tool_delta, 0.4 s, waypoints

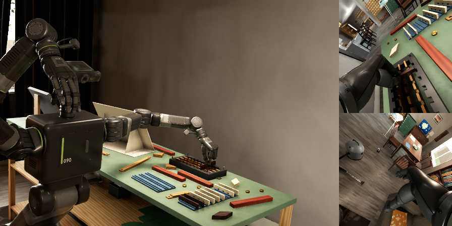R -286 209 1090, 0 100 0, 73 0 -68, 96, tips 15 -12 123, 21 106 124, 4 106 125, -13 107 122, -28 104 102. L 260 645 2001, 9 100 -2, -72 8 69, 0, tips 15 -34 125, 16 -52 126, 6 -44 71, -10 -41 63, -21 -39 57. Base. Camera 1572, 1 19 98, 100 -7 0

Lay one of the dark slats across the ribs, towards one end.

R500500500500500500500t500500500 L501501506500500500500t500495498i500500499m500500500r500500500l500500500 B500500500
